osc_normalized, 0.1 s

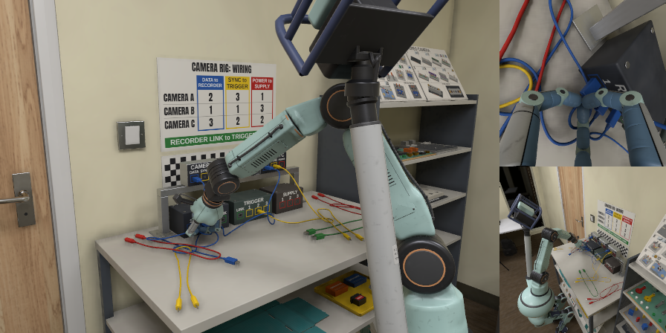R 543 231 883, 62 -4 -78, 30 -91 29, 3, tips 0 -11 132, 7 4 130, -8 5 132. Base. Camera -403 773 1296, 77 -61 -20, -62 -79 0

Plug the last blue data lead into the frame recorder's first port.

[-0.013, 0.000, 0.017, 0.000, 0.000, 0.000, 0.73, 0.000, 0.000, 0.000, 0.000, 0.000, 0.000, 0.000, 0.000, 0.000, -0.002, 0.000, 0.001]
